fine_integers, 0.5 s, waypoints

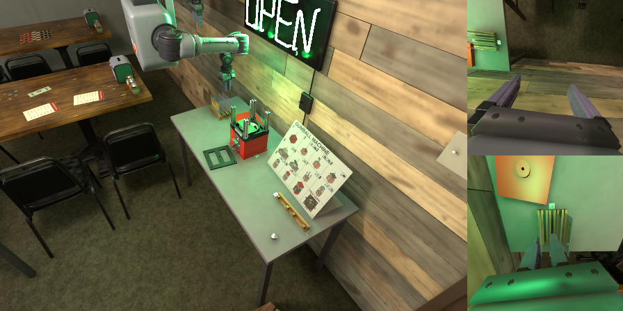R 415 53 936, 1 0 -100, -97 -25 -1, 22. L 395 506 1212, 0 0 -100, 0 100 0, 94. Base. Camera -184 -1399 1854, 29 66 -70, 91 -41 0
41526,5344,93608,-24768,19141,-132,2246,39532,50614,121202,-1,-31412,-30,9400,0,0,0

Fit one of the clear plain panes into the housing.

42880,9328,89263,-23105,21061,-305,1946,39531,50579,121175,-6,-31418,-6,9400,-20,-7,-5
